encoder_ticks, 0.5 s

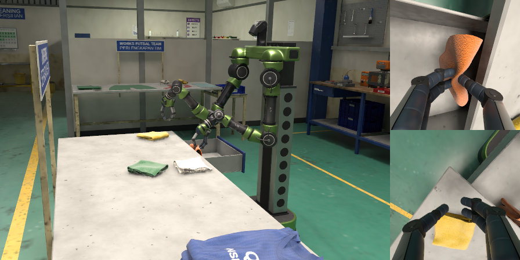R joints 0 25 112 -28 -104 -150, 589 -267 907, 0 1 -100, -71 71 0, 22, tips 0 -20 146, 12 19 147, -12 19 146. L joints -29 -8 126 -27 -66 -151, 482 71 785, 30 0 -95, 95 0 30, 2, tips 0 12 144, 12 -8 145, -12 -7 145. Torso joints 488. Base. Camera 1231 2202 1441, -31 -92 -23, -95 32 1
2044,2336,3319,1731,860,345,22,0,-20,146,12,19,147,-12,19,146,1713,1956,3478,1740,1292,325,2,0,12,144,12,-8,145,-12,-7,145,488,0,0,2048

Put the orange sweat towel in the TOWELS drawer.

2044,2336,3319,1731,860,345,23,0,-21,146,12,19,147,-12,20,146,1682,1894,3473,1682,1365,399,0,0,-12,131,12,10,137,-12,11,136,488,0,0,2048
